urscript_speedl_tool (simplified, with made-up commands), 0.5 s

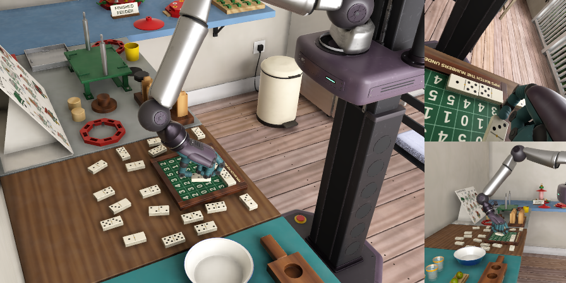R -8 825 983, 0 100 -1, 100 0 10, 29, tips 17 17 107, 16 77 108, 6 45 63, -10 42 56, -22 41 51. Base. Camera 869, 2 58 81, 100 -3 0

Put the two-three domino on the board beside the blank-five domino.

speedl(in_tool([-0.015, 0.042, 0.018, 0.01, -0.01, -0.44]), a=5)
rq_move(219)
set_thumb([0.000, 0.000, 0.000])
set_index([0.000, 0.000, 0.000])
set_middle([0.000, 0.000, 0.000])
set_ring([0.000, 0.000, 0.000])
set_little([0.000, 0.000, 0.000])
set_base([0.000, 0.000, 0.000])
